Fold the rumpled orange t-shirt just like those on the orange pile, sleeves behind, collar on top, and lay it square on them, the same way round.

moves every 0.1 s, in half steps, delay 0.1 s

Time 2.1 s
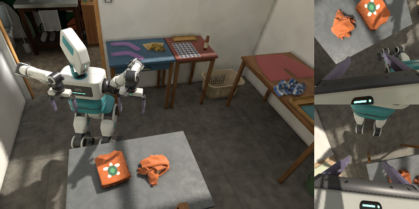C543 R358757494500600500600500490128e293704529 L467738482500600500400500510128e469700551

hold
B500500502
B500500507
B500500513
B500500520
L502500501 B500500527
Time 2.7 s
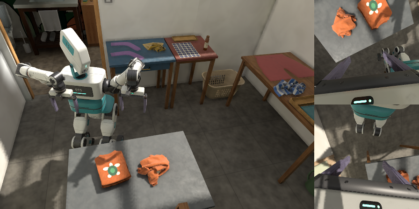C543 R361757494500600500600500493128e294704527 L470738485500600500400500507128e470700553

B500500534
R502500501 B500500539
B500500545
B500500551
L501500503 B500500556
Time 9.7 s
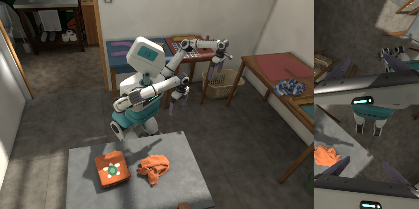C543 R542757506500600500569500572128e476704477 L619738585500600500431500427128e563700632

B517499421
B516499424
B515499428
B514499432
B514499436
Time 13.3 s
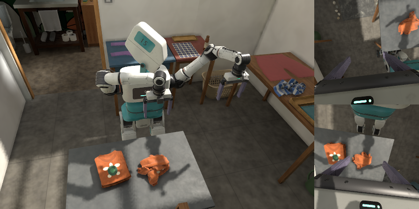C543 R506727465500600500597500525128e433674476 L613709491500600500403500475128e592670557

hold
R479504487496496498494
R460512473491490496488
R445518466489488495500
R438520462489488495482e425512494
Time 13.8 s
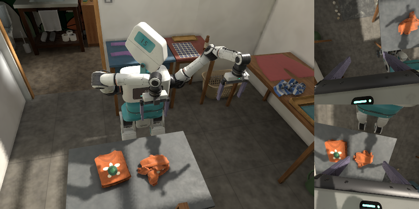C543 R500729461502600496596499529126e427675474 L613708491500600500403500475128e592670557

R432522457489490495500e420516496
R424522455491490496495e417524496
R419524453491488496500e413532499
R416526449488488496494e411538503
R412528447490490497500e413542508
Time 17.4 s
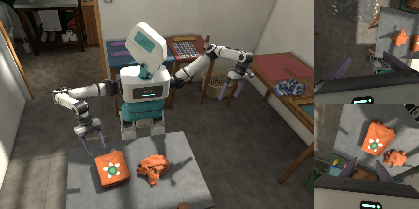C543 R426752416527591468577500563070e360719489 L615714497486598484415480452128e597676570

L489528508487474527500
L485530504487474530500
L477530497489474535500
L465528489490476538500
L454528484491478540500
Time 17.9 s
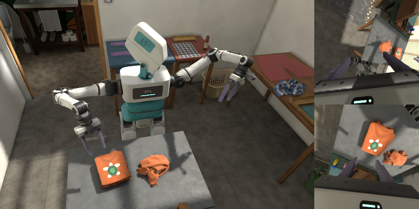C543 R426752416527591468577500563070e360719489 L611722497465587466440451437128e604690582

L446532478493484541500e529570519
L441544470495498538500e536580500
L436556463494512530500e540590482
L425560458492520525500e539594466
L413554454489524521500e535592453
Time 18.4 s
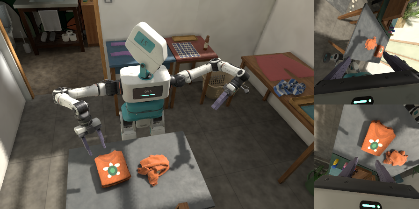C543 R426752416527591468577500563070e360719489 L594734489439568460462430439128e613710585

L416546449495520520500e528586440
L437544439504508520500e523578427
L452546427512498521500e516574419
L450546421517496520500e507564410
L437542421522496518500e499554403
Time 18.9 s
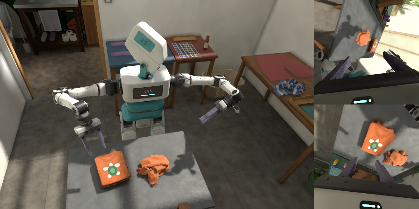C543 R426752416527591467577500563070e360719489 L576747472423555468471425441128e620734567

L422536428531496518500e490548399
L411530437538498517500e482536397
L401526444543500513500e475520394
L393524451545500504500e467510392
L389522458545500496500e458500392
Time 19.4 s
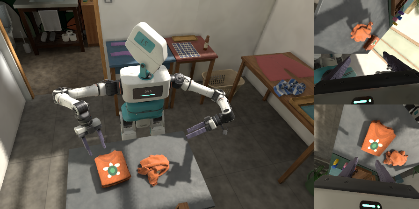C543 R426753416527591467577500563070e360719489 L552756454415551486481447417128e617745537

L387520466541500489500e452486395
L390520474538500483500e447476404
L394520480536498478500e439468407
L400520486532494471500e437458417
L409520490528492467500e434452427
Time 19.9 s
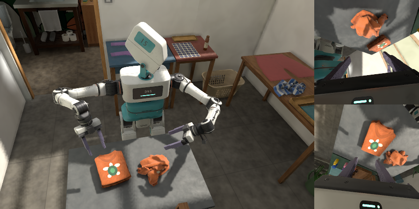C543 R426752416527591467577500563070e360719489 L521762446424565509477486404128e602741508

L416520494522490464500e431454436
Re500500500 L427522495518490464500e428452444
L437522496514488462500e430448456
L448520496508486462500e429448462
L455518496504484462500e430454470
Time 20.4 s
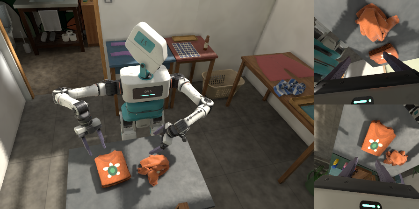C543 R426752416527591467577500563070e360719489 L500768444450585517486512402128e582727491

L462516495500484464500e435454479
L471516495496484467500e439458483
L479514492496484469500e443462489
L482510491494484472500e445462493
L487506489492484476500e453468496
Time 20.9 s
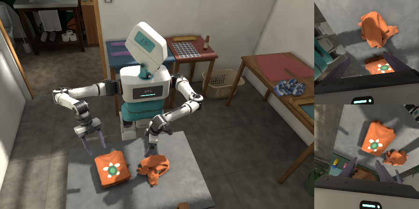C543 R426752416527591467577500563070e360719489 L492773442478597511506513401128e564715484

L489504490491486478500e456474498
L493502492492490480500e460478500
L495502493492492485500e468480502
L496502494493492487500
L498500495496494491500
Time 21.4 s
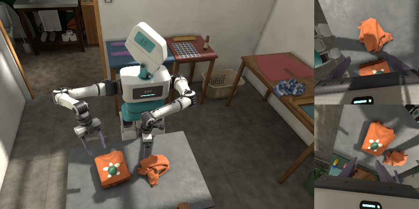C543 R426753416527591468577500563070e360719489 L489774440496600502519503402128e552708484

L499500497498496495500
hold
L500500500498500499500
hold
hold
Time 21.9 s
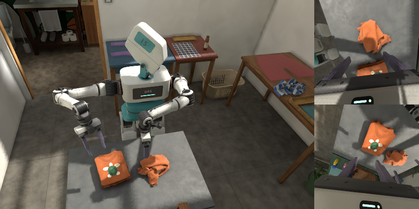C543 R426752416527591467577500563070e360719489 L489774439500600500521500402128e549707484

L499528502500500500483
L496556503500500500467
L496564503
L496560503500500500463
L498558504e501524494
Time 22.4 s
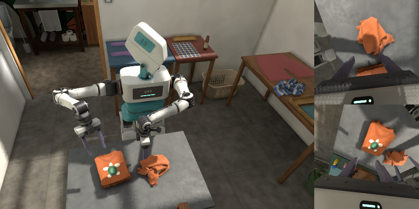C543 R426752416527591468577500563070e360719489 L489785440500600500521500402085e550711483

L498556504500500500484e500520496
L499552502e502522496
L497548501500500500484e499522497
L497544501
L500542500
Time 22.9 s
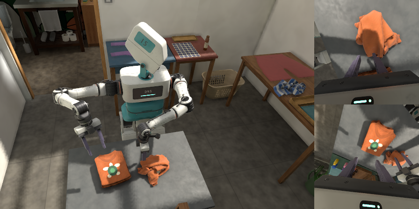C543 R426753416527591468577500563070e360719489 L488799440500600500521500402046e549718481

L500538500
L500536500
L500534500
L500532500
L500528500
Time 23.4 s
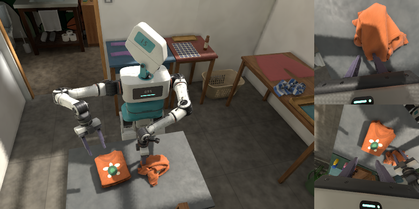C543 R426752416527591467577500563070e360719489 L488810440501600500521500402046e549724480

L500528500
L500526500
L500520500
L500512500
hold
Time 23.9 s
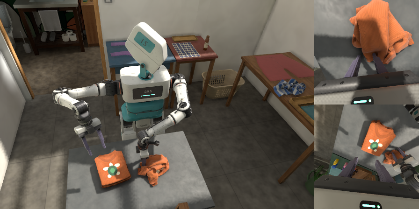C543 R426752416527591467577500563070e360719489 L488816440500600500521500402046e548728480

hold
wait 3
L502508501502500501492
hold
hold
hold
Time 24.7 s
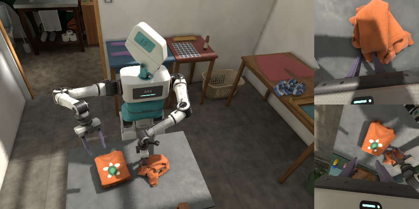C543 R426752416527591467577500563070e360719489 L488816440500600499521499402039e548728480

L498508504502500501492
hold
L500510504504500502490
L500510504504500502490
L500510504502500501493
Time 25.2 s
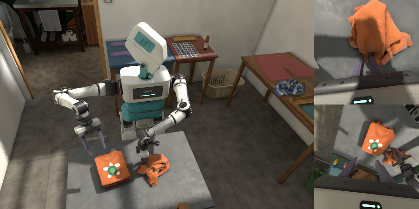C543 R426752416527591467577500563070e360719489 L488816440500600499521499402021e548728480

hold
L500510504503500499493
hold
hold
hold
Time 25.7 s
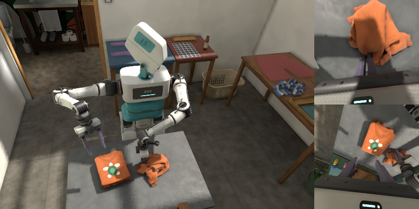C543 R426752416527591467577500563070e360719489 L488816440500600499521499402007e548728480

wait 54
L504494504502506501500e506490501
L507474504502510501500e510476503
L511454501502512501495
L511438501502512501500
L512432499500510500500
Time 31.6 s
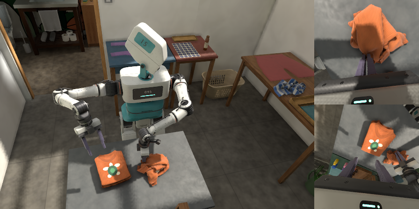C543 R426753416527591468577500563070e361720489 L489808440500600500514500401006e550724481

L512432499500512500500
L512434499501512498500
L511438501501512498500
L509448500500512500500
L509458500502510501500e506476505
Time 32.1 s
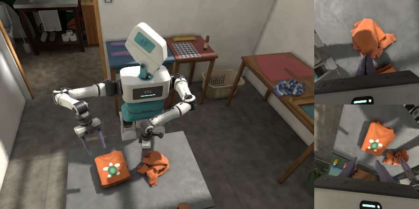C543 R426752416527591468577500563070e361720489 L493790440500600499503499400004e554715482

L504476500502506501500
hold
L500502500
hold
hold
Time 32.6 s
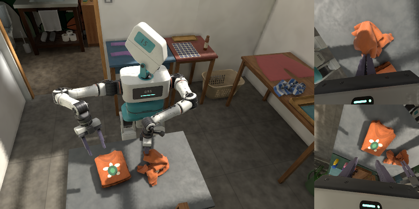C543 R426752416527591468577500563070e360719489 L493786440499600500499500400004e555712483

hold
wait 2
L517472497496514494500
L532444494495526488500
L538434492496530487500
L538436492496528487500
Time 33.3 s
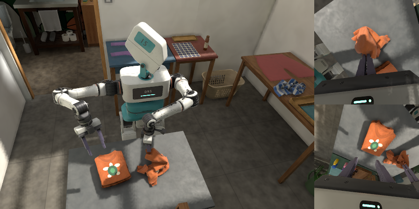C543 R426752416527591467577500563070e360719489 L498778439505600497487498401004e556708484

L535436493496528487500
L532436494495530488500
L533438492495530488500e505462516
L533438492496528487500
L530438493496528487500
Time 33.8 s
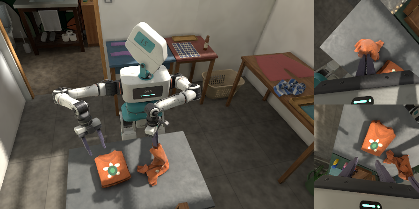C543 R426752416527591468577500563070e360719489 L508760437515598490459496409004e558699488

L526440493495528488500
L526442493495528488500
L526442493496528487500
L521442493496530487500
L520442492493530487500e505470521
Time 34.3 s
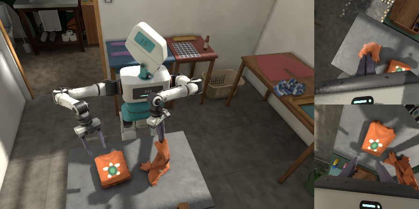C543 R426752416527591468577500563070e360719489 L515744435522596480436499423004e560692493

L518444491489528490500
L518444491486528493500
L516444490483528494500
L514444489483526494500
L513444491483526494500
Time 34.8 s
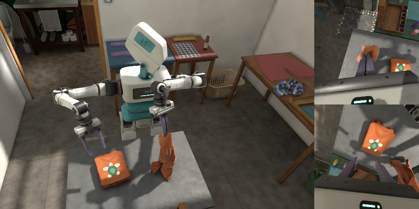C543 R426752416527591468577500563070e360719489 L520728433522590462417496444004e565685499

L513444491483528494500
L513446491483528494500e533486528
L511446492483528494500e530486529
L508446493485528495500
L509446491484528496500
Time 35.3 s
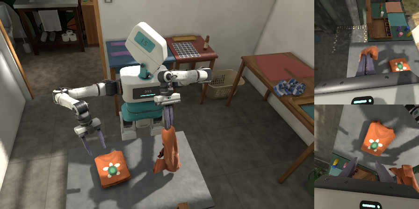C543 R426752416527591468577500563070e360719489 L523713431514581444405495468004e573681506

L509448491482528496500
L507450495483528494500
L505448494483526494500
L504448493483526494500
L501450494483528494500e526504520
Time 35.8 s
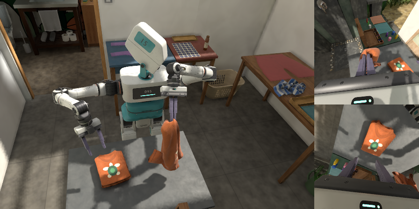C543 R426752416527591468577500563070e360719489 L525698429502571429400497494004e582682512

L500456496485526495500e525504517
L501472498490516497500
hold
L498500499
hold
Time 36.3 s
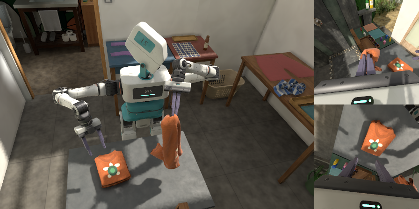C543 R426752416527591468577500563070e360719489 L525691428493564423400500510004e587683515

R500500500
hold
hold
hold
hold
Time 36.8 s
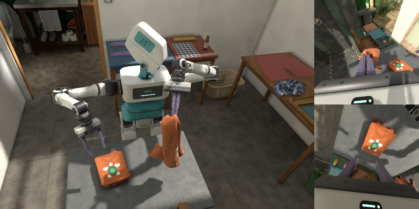C543 R426753416527591468577500563070e360719489 L525691428493564424400500510004e587682515

hold
hold
hold
hold
hold
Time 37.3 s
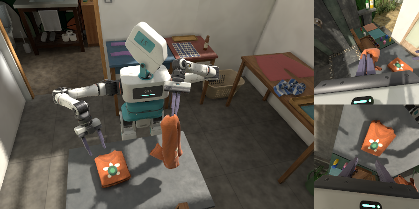C543 R426753416527591468577500563070e360719489 L525691428493564424400500510004e587682515

hold
hold
hold
hold
hold
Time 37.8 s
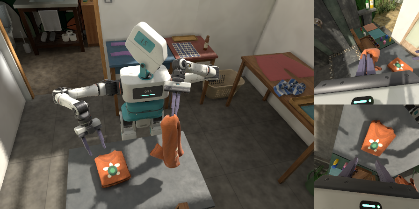C543 R426752416527591468577500563070e360719489 L525691428493564424400500510004e587682515

hold
hold
hold
hold
hold
hold
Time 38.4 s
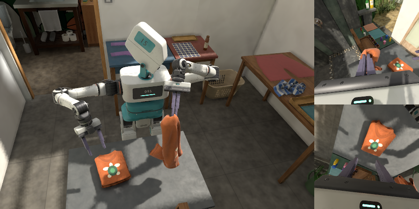C543 R426752416527591468577500563070e360719489 L525691428493564424400500510004e587682515

hold
hold
hold
hold
L501482503497502501500
L500464504495502502500
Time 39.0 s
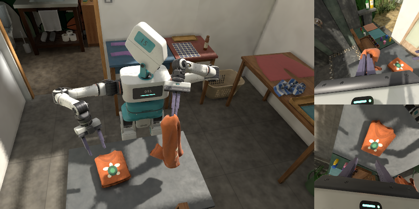C543 R426753416527591468577500563070e360719489 L525690428493564423400500510004e587682515

L501450507493500501500
L501444507494500499500
L503436508493500501500
L502432510491500500500
L502430510491500500500e479474516
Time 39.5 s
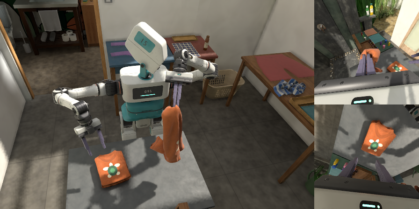C543 R426753416527591468577500563070e360719489 L526675430492559420400500510004e584679516

L502426510493500501500e476472517
L502424510493500501500e473474513
L502426510493500501500e472476511
L502428510491500500500e472478511
L502430510491500500500e471478513
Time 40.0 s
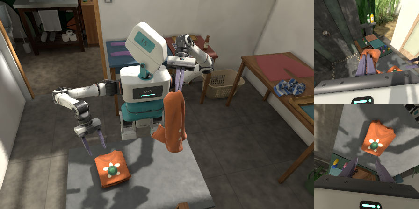C543 R426752416527591467577500563070e360719489 L526655433492554416400500510004e577672520

L503436508493500501500e470480512
L503442508493500501500e472482511
L502448505491500500500
L500458504491500500500
L501476503
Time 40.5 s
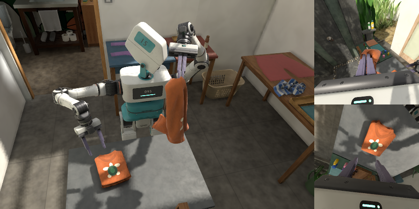C543 R426752416527591467577500563070e360719489 L527639435492548413400500510004e568666523

L500492500
hold
hold
hold
hold
hold
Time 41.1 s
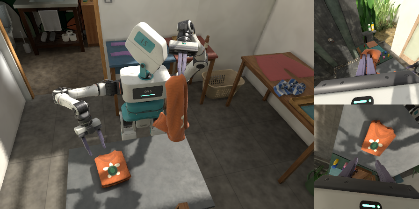C543 R426752416527591468577500563070e360719489 L527637435492547412400500510004e567665523

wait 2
R509502491498506495500
R520504483498512490500
R523506480498514490500
R524504479497514487500
R525504477498514486500
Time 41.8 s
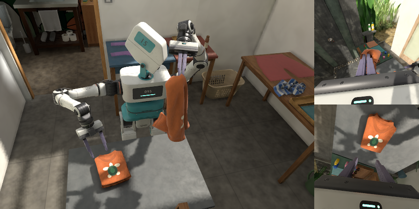C543 R430753412530588464582495557070e361719488 L527637435492547412400500510004e567665523

R525504477498514486500
R527504478498514486500
R529506479499516484500
R530504477498516481500
R531504478498516481500
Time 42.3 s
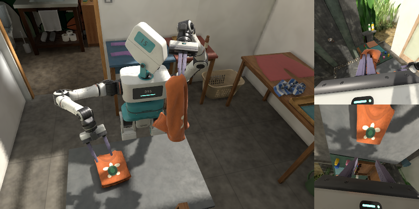C543 R438755406537583458588483544070e362720486 L527637435492547412400500510004e567665523

R531504478500516482500
R533504479501516480500
R533504479499516479500
R535502479500514478500
R536502482503514477500
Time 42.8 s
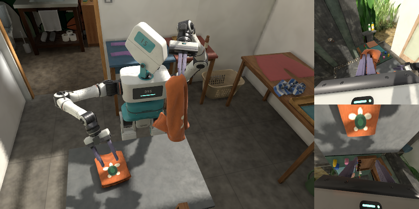C543 R447756400545576452589466530070e364721483 L527637435492547412400500510004e567665523

R536502482503516477500
R536502482503514477500e506498492
R538500483504514475500
R537498485504514473500
R538502487504512473500
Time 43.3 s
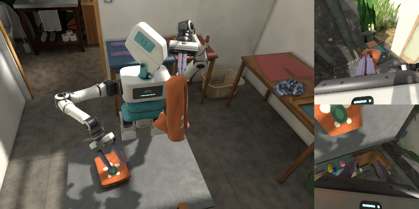C543 R457756395554566448582445516070e366722481 L527637435492547412400500510004e567665523

R539500488505512471500
R538498490507512472500
R538498492508510470500
R538496492508510470500
R537498494508510470500
